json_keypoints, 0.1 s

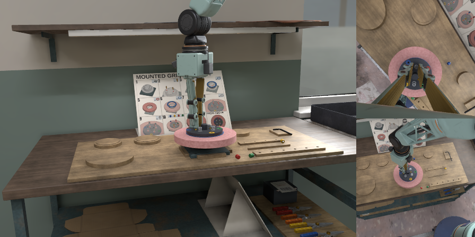R 602 416 120, 0 0 -100, 70 -72 0, 18. Base. Camera -510 732 381, 95 -21 -21, -23 -97 -3
{"arm": {"points": [601.3, 416.1, 240.2, 588.3, 429.5, 120.1, 615.0, 402.1, 120.2]}, "base": [0.0, 0.0, 0.000]}

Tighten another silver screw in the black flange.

{"arm": {"points": [611.0, 411.9, 239.5, 597.5, 425.3, 119.5, 623.9, 398.0, 119.5]}, "base": [-0.2, 0.1, 0.000]}
